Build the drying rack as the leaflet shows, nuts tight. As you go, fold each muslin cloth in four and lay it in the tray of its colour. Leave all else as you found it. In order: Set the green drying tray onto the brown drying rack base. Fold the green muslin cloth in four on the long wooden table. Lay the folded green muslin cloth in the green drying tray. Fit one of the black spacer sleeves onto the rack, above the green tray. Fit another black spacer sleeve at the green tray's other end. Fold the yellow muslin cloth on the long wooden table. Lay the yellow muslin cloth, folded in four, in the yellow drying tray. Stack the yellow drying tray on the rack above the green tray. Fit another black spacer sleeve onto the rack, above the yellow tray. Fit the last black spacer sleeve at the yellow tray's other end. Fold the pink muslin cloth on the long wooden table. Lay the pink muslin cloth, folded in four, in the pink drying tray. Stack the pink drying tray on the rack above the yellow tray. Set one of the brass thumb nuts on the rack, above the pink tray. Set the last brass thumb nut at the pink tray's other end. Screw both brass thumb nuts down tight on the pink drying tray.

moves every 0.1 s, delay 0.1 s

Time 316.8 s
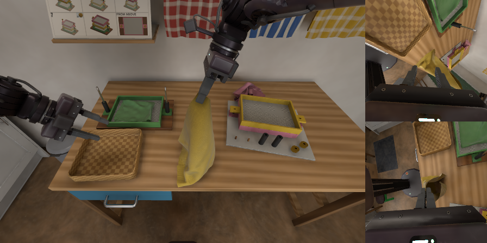C547 R512571333466592482507522597002e579492273 L440593327564574520549440563045e370548241 E500547

R521518498502500503500e524515505
R521518498502501503500e524516504
R521518498502501503500e523516502
R522518498502500503500e523517501
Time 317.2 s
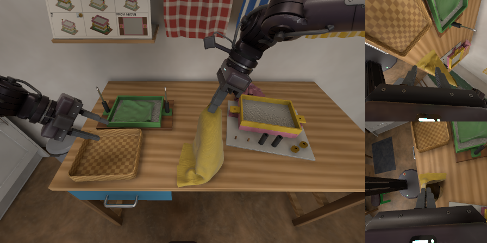C547 R521579332461591485507519598002e590498274 L440593327564574520549440563045e370548241 E500547

R522517498502500504500e523518500
R521516498502501504500e523519499
R522517498502501504500e523520498
R522517498502501504500e523523498
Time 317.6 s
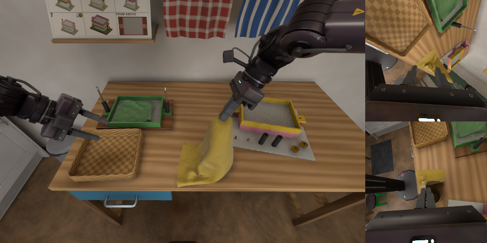C547 R529586332456589487507517598002e601506273 L440593327564574520549440563045e370548241 E500547

R522517498502501504500e523526498
R522517498502500503500e522527497
R521516498502500503500e520527496
R521516498502501504500e518526494
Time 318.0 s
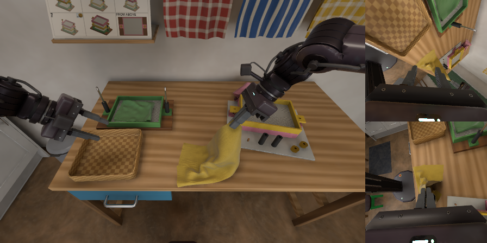C547 R539595332451586491506514599002e612517271 L440594327564574520549440563045e370548241 E500547

R522517498502501504500e516523492
R522517498502501504500e514522492
R521516498502501504500e512522492
R521516498502500504500e511521492
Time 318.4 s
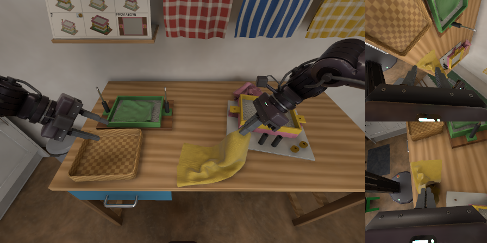C547 R549602332445583494507512599002e620528267 L440593327564574520549440563045e370548241 E500547

R522516497501500504500e511521491
R522516497501501504500e509520491
R522516497502501505500e508521490
R522515497502500505500
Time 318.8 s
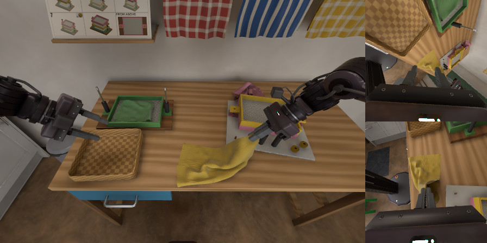C547 R557608331440580496507511599002e625538262 L440593327564574520549440563045e370548241 E500547

R522515498501500504500
R521515498501501504500
R521515497502501505500
R520514497502501504500
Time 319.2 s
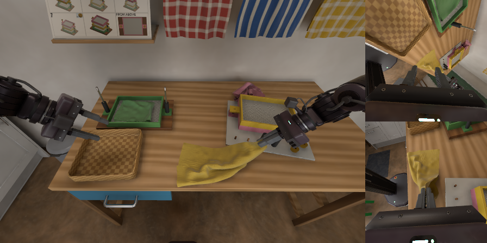C547 R568617330434575498507509599002e627543258 L440593327564574520549440563045e370548241 E500547

R518512497501500504500
R514510497501500503500
R510507498
R505503499
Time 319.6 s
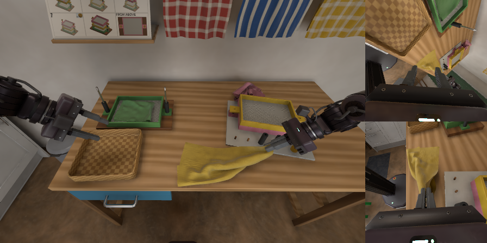C547 R575622329430571500507508599002e628546255 L440593327564574520550440563045e369548242 E500547

R501500499500500500500
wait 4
R499498500
hold
hold
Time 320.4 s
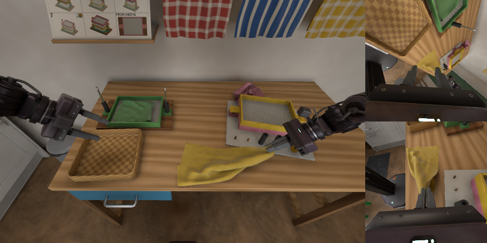C547 R576622329430571500508508599002e628546256 L440593327564574520550440563045e369548242 E500547

hold
L507502501499498501500
L514505504497497503500
R500500499500500501500 L522509506495495505500
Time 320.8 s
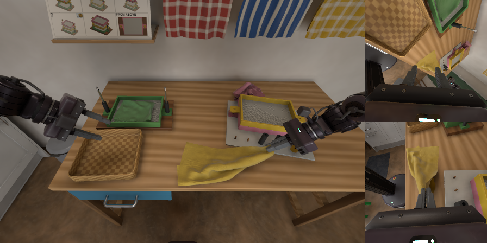C547 R576622330430571500508508599002e628546256 L442594328563575520549442565045e370547242 E500547

L528511509494494506497
L533512510493493507500
L535513511493492508500
L536514511493491508500e525476546
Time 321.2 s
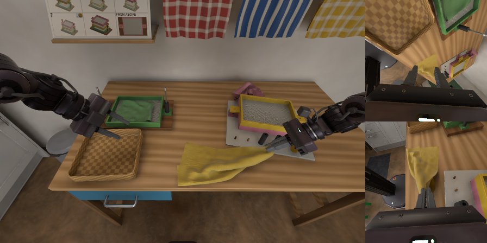C547 R576622330429571500507508599002e628546256 L455600332553583517548454575042e373539255 E500547

L536514511493491508500e530477546
L535513511493492508500e535481546
L535513511493492507496e539485544
L535513511493491507500
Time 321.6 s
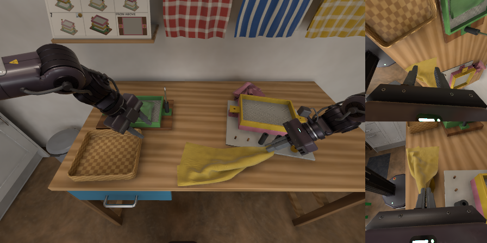C547 R576622329429571500507508599002e628546255 L471606338540591513542469585038e386529275 E500547

L535514510493491508500
L533518509493492509500
L530523509494493509500
L527526508495493509500
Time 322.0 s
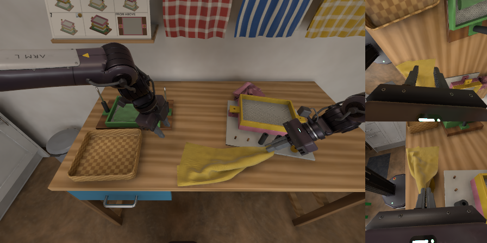C547 R576622329429571500507508599002e628546255 L484612342529595508535482592038e406526292 E500547

L525528507496493510500
L525529507496493510500
L525529508496494509500
L523527507496494509500e559516511
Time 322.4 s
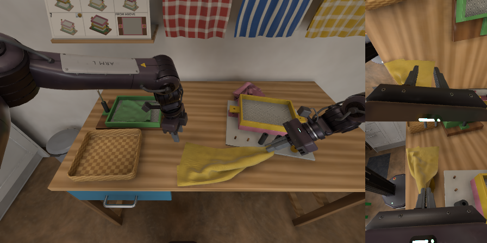C547 R575622329429571500507508599002e628546255 L496625346514599503526494596038e428530303 E500547

L520523506497494509497
L517518504498496506500
L511513502498497504500
L504506501
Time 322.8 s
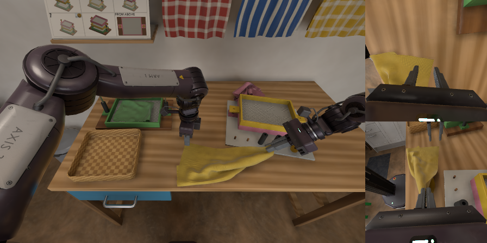C547 R575622329429571500507508599002e627546255 L506636349501600497518503598038e450537306 E500547

hold
hold
L499499499
hold
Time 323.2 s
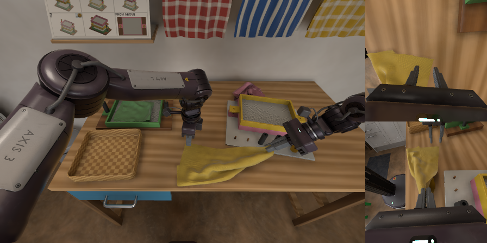C547 R575622329429571500507508599002e628546255 L507637349500600496517504598035e454539306 E500547

hold
R499499499
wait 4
L498499498
hold
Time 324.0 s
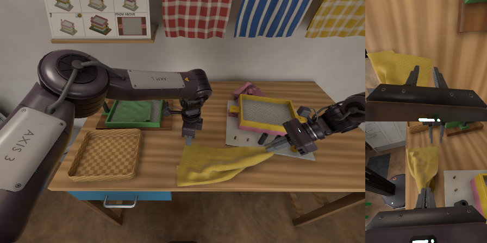C547 R575622329429571500507508599002e627546255 L507637349500600496517504598035e454539306 E500547

hold
hold
L498507501
L498515503
L499518503
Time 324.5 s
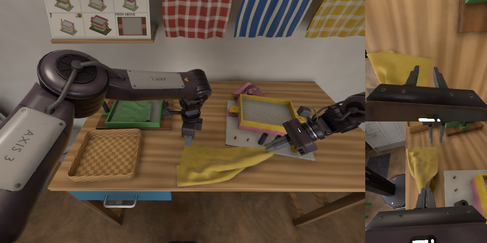C547 R575622329429571500507508599002e627546255 L507639350500600496517504598035e454540306 E500547

L499516502
L498510501
hold
hold
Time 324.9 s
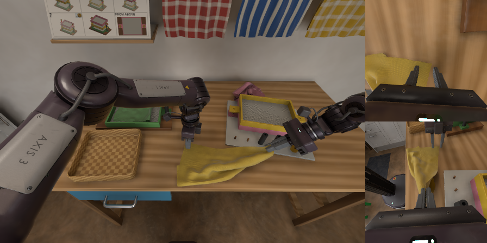C547 R575622329429571500507508599002e627546255 L506645351500600496517504598035e456545306 E500547

hold
hold
L499501499
L499502499
L499503498
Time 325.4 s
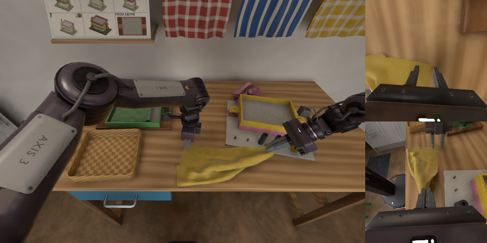C547 R575622329429571500507508599002e627546255 L506645351500600496517504598035e456545306 E500547

L499503498
L499503498
L499502499
L499501499
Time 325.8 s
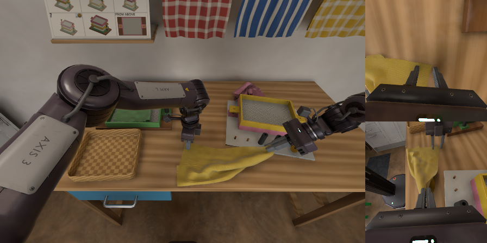C547 R575622329429571500507508599002e627546255 L506647351500600496517504598035e456546307 E500547

hold
hold
L499500499
L499501499
hold
hold
L499501499500500500495
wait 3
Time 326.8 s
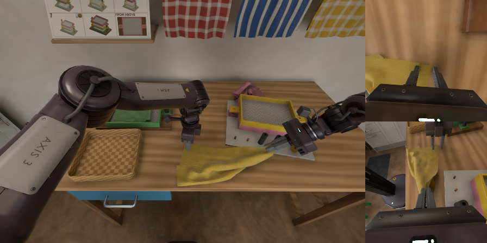C547 R575622329429571500507508599002e627546255 L507648352499600497517503598035e457546307 E500547

hold
hold
L499501498500500500494
hold
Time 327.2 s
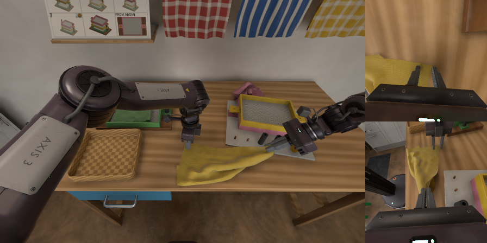C547 R575622329429571500507508599002e627546255 L507648352499600497517503598030e457546307 E500547

hold
L499501498500500500494
hold
hold
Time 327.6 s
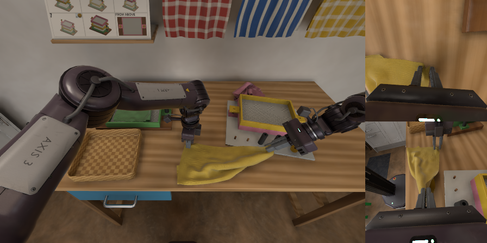C547 R575622329429571500507508599002e627546255 L507648351499600497517503598019e457546307 E500547

hold
L499501499500500500494
hold
hold
hold
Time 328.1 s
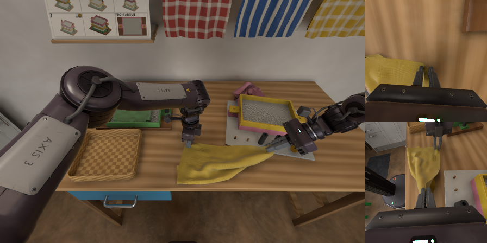C547 R575622329429571500507508599002e627546255 L507648351499600496517504598013e457546307 E500547

L499501499500500500494
L499501499500500500494
L498501499501500500495
hold
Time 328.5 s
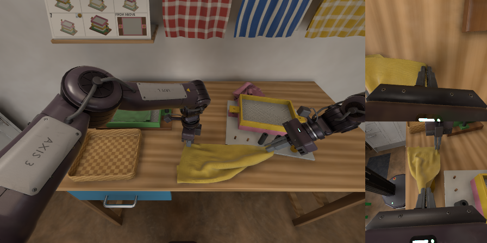C547 R575622329429571500507508599002e627546255 L507648351499600496517504598004e457546307 E500547

hold
hold
hold
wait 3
R498495499501499500500 L496494497500499500500
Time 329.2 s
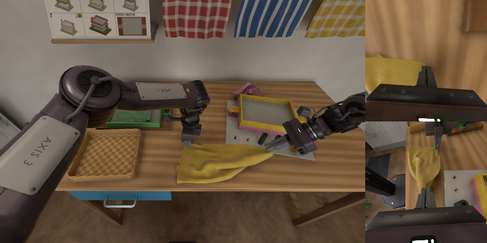C547 R575622329429571500507508599002e627546255 L507648351499600497517503598002e457546307 E500547

R497491499503499501500 L492487496501497499500
R495487499504498502500 L488479495503496499500
R494484498504498503500 L486472493503494500500
R494481498504497503500 L485467492503493500500e478476497
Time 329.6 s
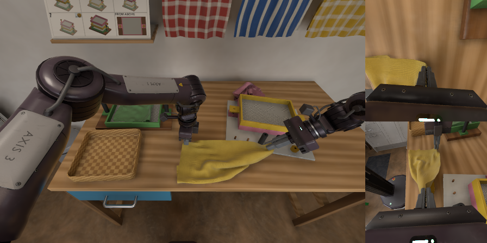C547 R574618329428569501505504600002e628546253 L503641350500600500513500599002e451542307 E500547

R495480499505497503500 L484466491503493500500
R493479499506497503500 L483465491503493500500
R491479498505497504500 L481466491503494500500
R488478496504498503500 L481467489503497500500
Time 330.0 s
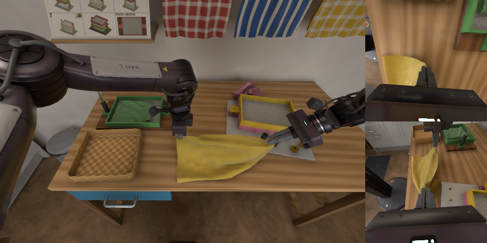C547 R571610329424565503501496600002e629547251 L497626347500600505502495600002e439532305 E500547

R486478495503500502500 L481468487502499500500
R484477494502500502500 L480468486502499500500
R483476494502500503500 L480468486502500500500e480476485
R483477494502500503500 L479468485502500500500e483471481
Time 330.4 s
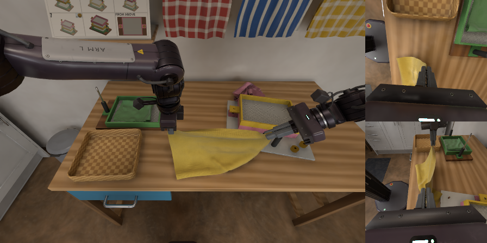C547 R565600328422562505500492600002e630547247 L488612341500600509500491600002e427524301 E500547

R483477494502499502500 L480468485502500500500e482476481
R483477494503499502500 L480468485502500500500e482480481
R483477495503500502500 L480469486e485477478
R483476494502500502500 L480469486502500500500e485479477
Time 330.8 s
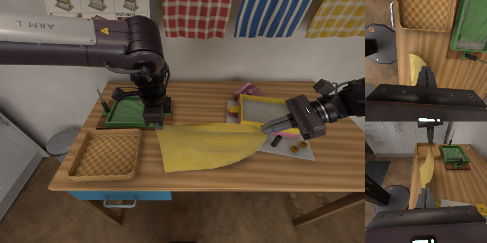C547 R558591325420559506500489599002e630548244 L480598335500599512500488599002e418513292 E500547

R484477493502500502500 L481469485e485480475
R485477491503500503500 L482469482502500500500e486480472
R485477490503499503500 L483470480503500501500e485485473
R486477489503499502500 L483470478503500501500e485488473
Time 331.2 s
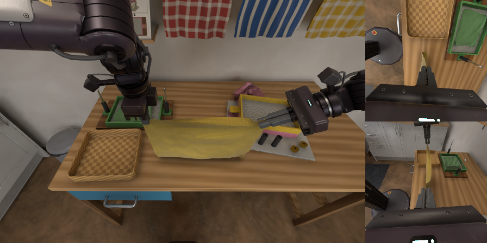C547 R552580323418556509500485599002e631549241 L472585329500599515500485599002e411503279 E500547

R486477489503500502500 L483471479502500500500e487486469
R487478490503500502500 L485473481502500500500e489488471
R489481491 L487476482502500500500
R491485492501499501500 L489481486502500500500
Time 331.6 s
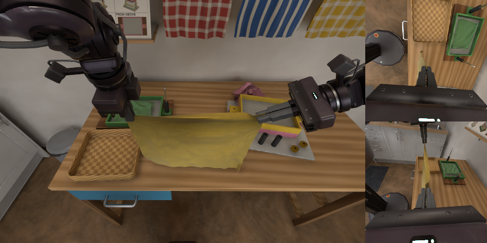C547 R546571319416553510500481598002e631550239 L466572320500598520500480598002e404498266 E500547

R493489495501500501500 L491486490
R496494497501500501500 L495492494
hold
L499500499
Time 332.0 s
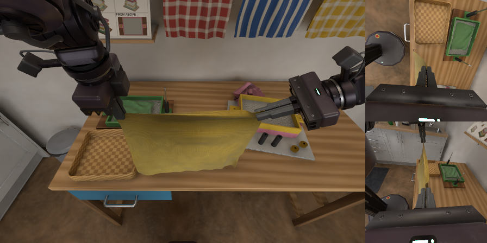C547 R544567317415552510500480598002e631550238 L464567317500598521500479598002e400497261 E500547

hold
hold
hold
hold
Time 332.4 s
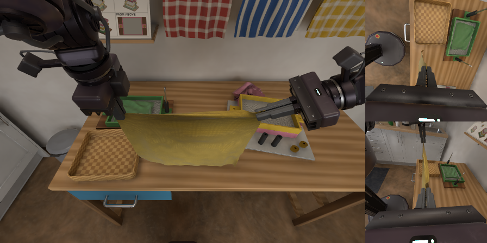C547 R544567317415552510500480598002e631551238 L464567317500598521500479598002e400497261 E500547

hold
hold
hold
hold
